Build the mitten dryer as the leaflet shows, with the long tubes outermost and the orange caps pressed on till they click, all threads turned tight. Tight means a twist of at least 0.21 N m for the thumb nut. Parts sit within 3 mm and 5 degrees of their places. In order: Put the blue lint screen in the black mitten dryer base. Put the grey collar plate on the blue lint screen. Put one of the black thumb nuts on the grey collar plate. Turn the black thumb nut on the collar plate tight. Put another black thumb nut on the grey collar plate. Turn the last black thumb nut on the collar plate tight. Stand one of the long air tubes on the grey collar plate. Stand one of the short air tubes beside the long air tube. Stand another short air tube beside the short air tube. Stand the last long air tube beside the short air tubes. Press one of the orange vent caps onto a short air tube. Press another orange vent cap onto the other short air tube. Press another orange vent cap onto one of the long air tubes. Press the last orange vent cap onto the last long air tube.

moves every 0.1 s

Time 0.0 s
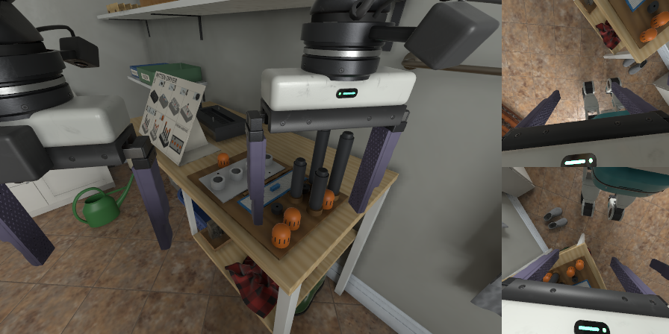C533 R518552302500600500401500485128e591498287 L455557291500600500599500515128e389506260 E491533

hold
R500498500 L500498500
R500494500e500493500 L500493500e500493500
R500487500e500486500 L500487500e500486500
R500481500e500481500 L500482500e500481500
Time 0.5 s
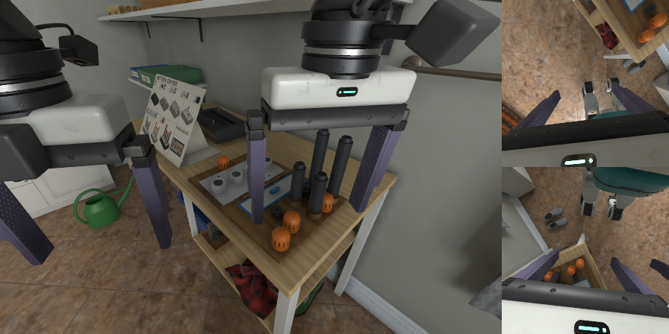C533 R518552302500600500401500485128e591498287 L455557291500600500599500515128e389506260 E491533

R500477500e499479500 L500477500e501479500
R500474500e499478499 L500473500e501477500
R500476500e499479500 L500476500e501478500
R500479500e500480500 L500480500e500480500
R500482500e500480500 L500482500e500481500
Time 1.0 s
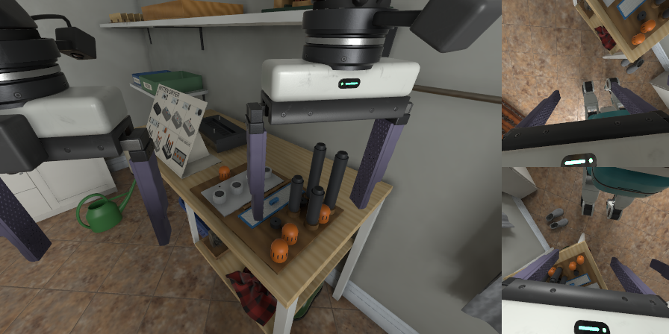C533 R518550302500600500401500485128e590498286 L455555291500600500599500514128e389506260 E491533

R500481500e500480500 L500481500e500481500
R500480500e500480500 L500480500e500480500
R500480500e500480500 L500480500e500480500
R500480500e500480500 L500480500e500480500
R500481500e500480500 L500481500e500480500
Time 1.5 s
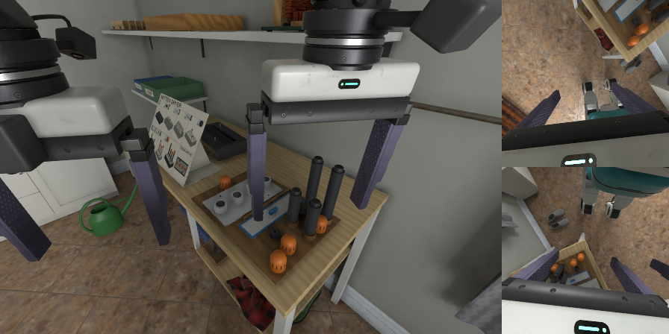C533 R518550302500600500401500485128e590498286 L455555291500600500599500515128e389506260 E491533

R500481500e500480500 L500481500e500480500
R500480500e500480500 L500481500e500480500
R500480500e500480500 L500480500e500480500
R500482500e500481501 L500482500e499481500
R500487500e501482501 L500487500e498483501
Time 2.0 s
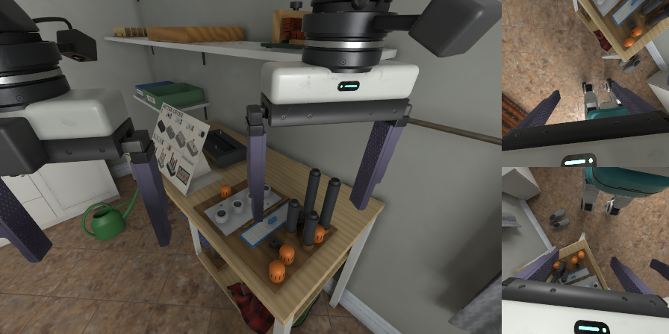C533 R518551302500600500401500485128e590498287 L455556291500600500599500515128e389506260 E491533

R500493500 L500494500e499490501
L500498500
hold
hold
hold
R500500500
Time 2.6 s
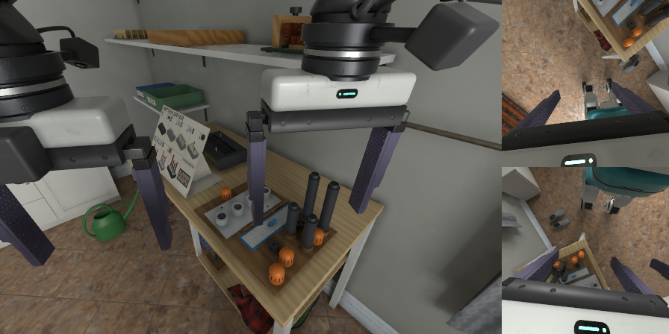C533 R518552302500600500401500485128e591498287 L455557291500600500599500515128e389506260 E491533

B500500503
B500500511
B500500523
B500500535
B500500545
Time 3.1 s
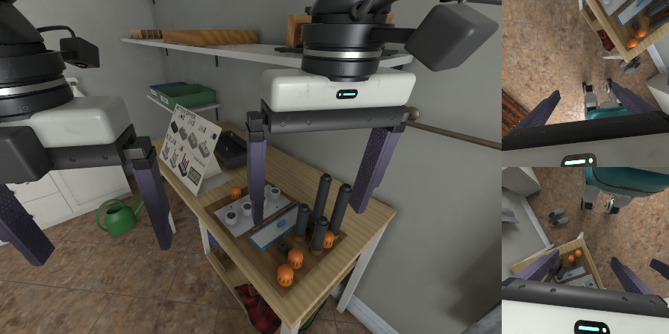C533 R518553302500600500401500485128e591498287 L455557291500600500599500515128e388506260 E491533

R499500500 L499500500 B500500554
L499500499 B500500562
R499499500 B500500569
R499499500 B500500573
B500500576
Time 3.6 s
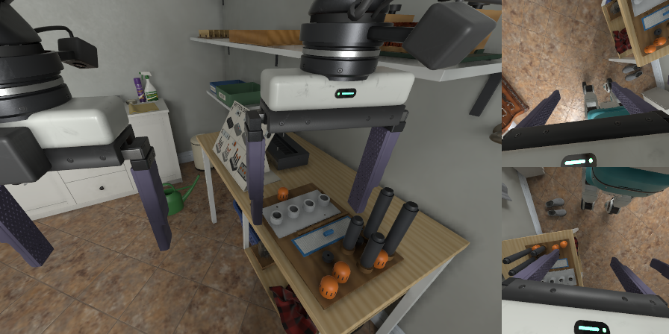C533 R518552302500600500401500485128e590498287 L455557291500600500599500515128e388506260 E491533

B500500578
B500500578
B500500576
B500500571
B500500566
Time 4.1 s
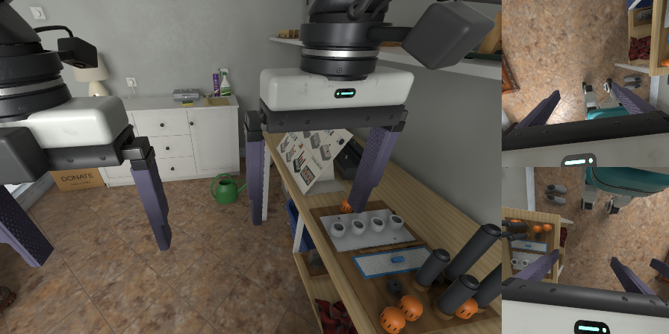C533 R518552302500600500401500485128e590498287 L455557291500600500599500515128e388506260 E491533

B500500559
B500500550
B500500540
B500500530
R501500500 L501500501 B500500519
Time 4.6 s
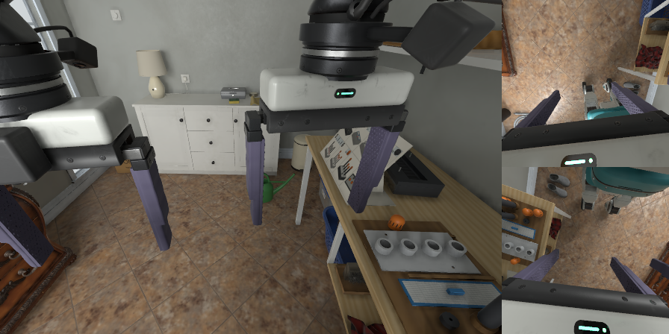C533 R518552302500600500401500485128e590498288 L455557291500600500599500515128e388506259 E491533

hold
R501500500 B503500501
B509500499
B515500499
B521500499
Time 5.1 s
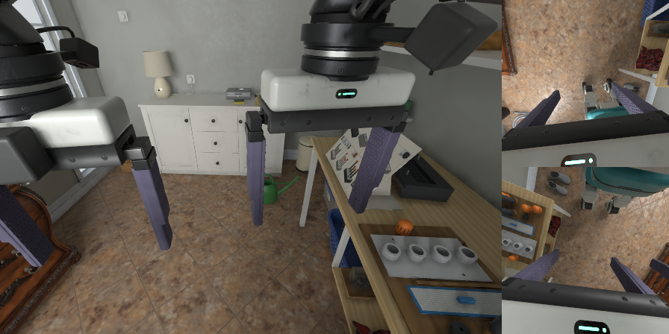C533 R518552302500600500401500485128e591498287 L455557291500600500599500515128e388506260 E491533

B528500499
B534500498
B539500498
R500501501 B544500498
B549500497
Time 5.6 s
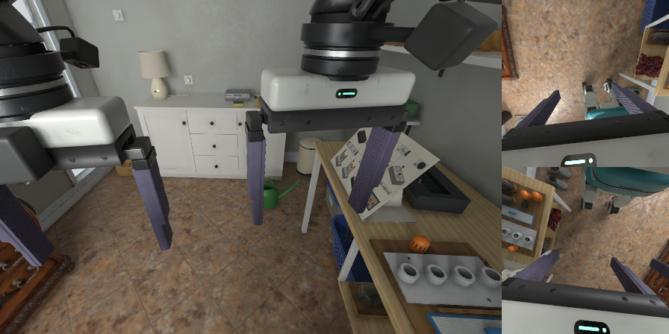C533 R518552302500600500401500485128e590498289 L455557291500600500599500515128e388506263 E491533

B553500497
B557500497
B561500496
B564499496
B567499496
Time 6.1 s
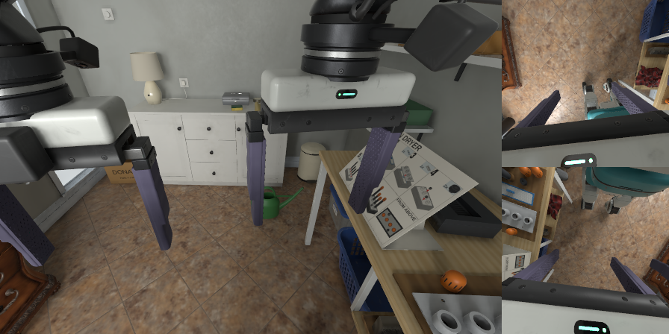C533 R518552302500600500401500485128e591498287 L455557291500600500599500515128e389506260 E491533

B569500496
B571500496
B573500496
B573500496
B573500496
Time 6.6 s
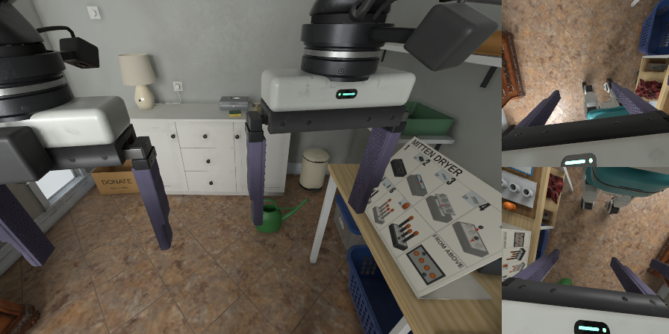C533 R518553302500600500401500485128e591498287 L455557291500600500599500515128e389506260 E491533

B573499496
B572499496
B570500496
B568500496
B566500496
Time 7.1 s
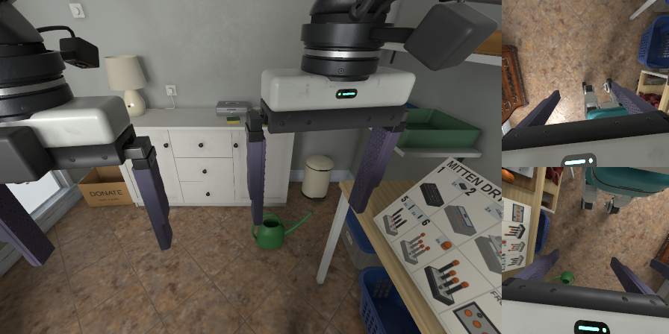C533 R518553302500600500401500485128e591498287 L455557291500600500599500515128e389506260 E491533

B563500496
B559500496
B555500497
B551500497
B546500498
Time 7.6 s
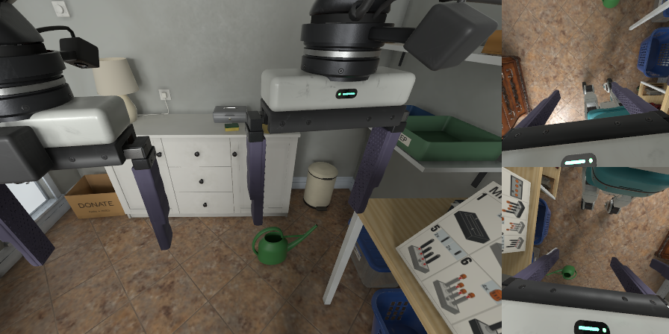C533 R518553302500600500401500485128e591498287 L455557291500600500599500515128e389506260 E491533

B541500498
B536500498
B530499498
B524499498
B518500499
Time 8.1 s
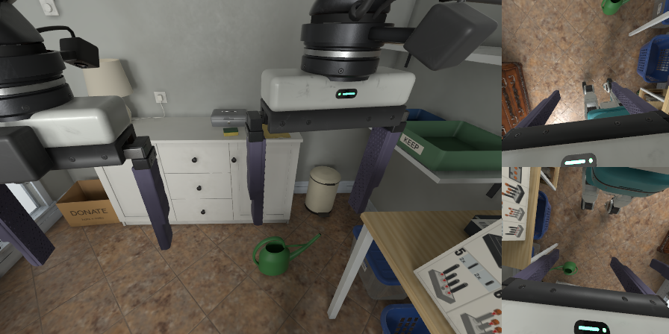C533 R518553302500600500401500485128e591498286 L455557291500600500599500515128e389506260 E491533

B512501499
B506500500
hold
hold
hold
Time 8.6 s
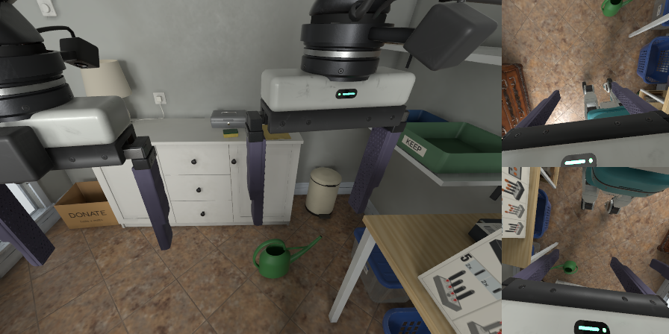C533 R518553302500600500401500485128e590498287 L455557291500600500599500514128e388506260 E491533

hold
hold
hold
hold
B501500498
B504500492
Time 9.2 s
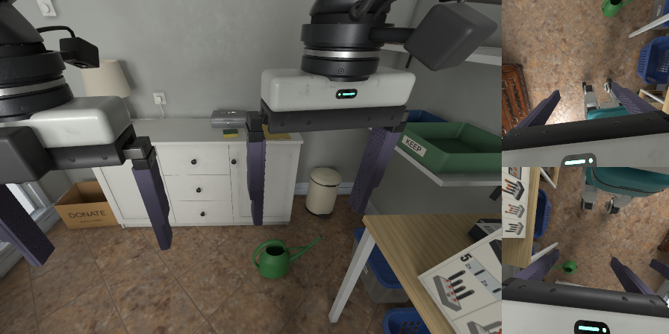C533 R518552302500600500401500485128e591498287 L455557291500600500599500515128e389506260 E491533

B507500484
B511500476
B515500469
B518499462
L501500501 B521499455
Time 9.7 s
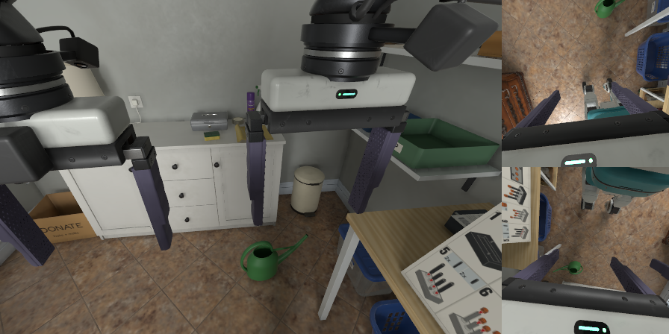C533 R518552302500600500401500485128e591498287 L455557291500600500599500515128e389506260 E491533

R501500500 B524499448
R501500500 B527499443
B529498438
B531498433
B533498428
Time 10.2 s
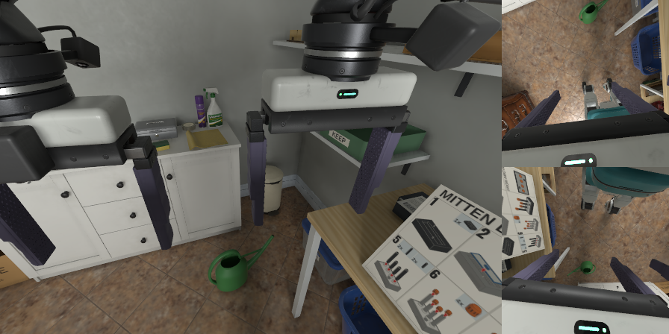C533 R518552302500600500401500485128e593498286 L455557291500600500599500515128e390506265 E491533

R501500500 B535498425
B537497422
B538497420
L501500501 B538497418
R501500500 B538497417
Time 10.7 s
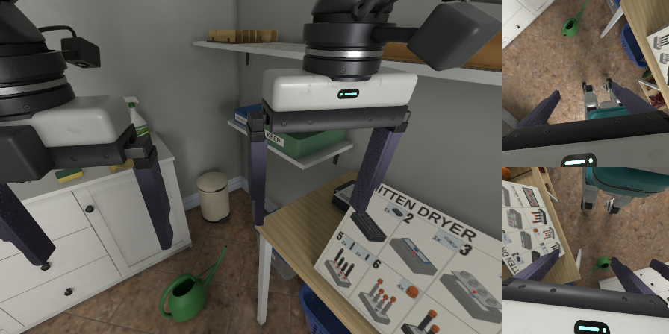C533 R518552302500600500401500485128e591498286 L455557291500600500599500515128e389506260 E491533

B539497417
B539497417
B538497418
B537497421
B536497424
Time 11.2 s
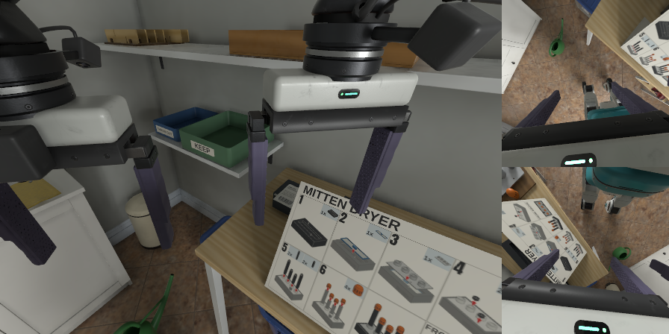C533 R518552302500600500401500485128e591498286 L455557291500600500599500515128e389506260 E491533

B534498427
B532498430
L500500499 B530498435
B528498440
R500500500 B525499446
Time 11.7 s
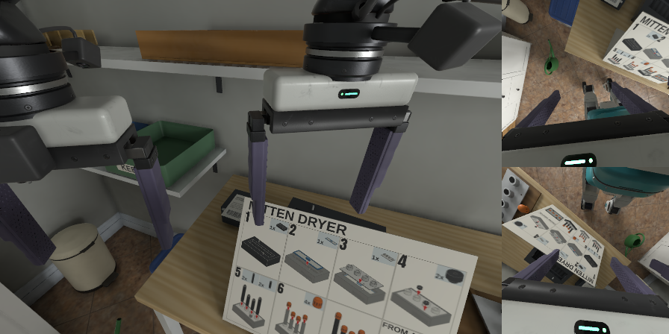C533 R518552302500600500401500485128e591498287 L455557291500600500599500514128e389506260 E491533

B522499452
B519500459
B516500466
R499500500 B513500473
L499500499 B509500480
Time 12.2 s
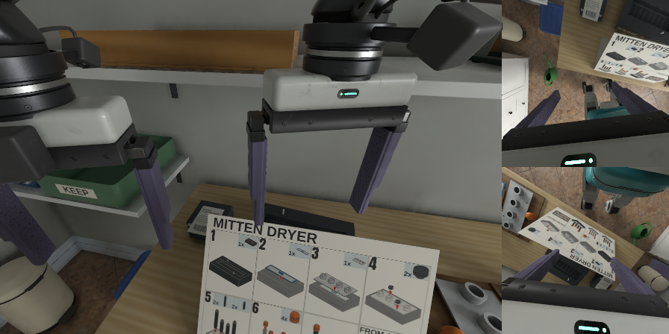C533 R518552302500600500401500485128e591498287 L455557291500600500599500515128e389506260 E491533

B506500487
hold
R499500499
hold
hold
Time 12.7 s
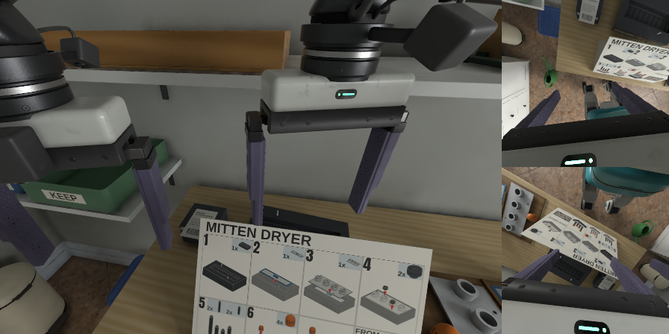C533 R518553302500600500401500485128e591498287 L455557291500600500599500515128e389506260 E491533

hold
hold
E491503
E468513
E439524
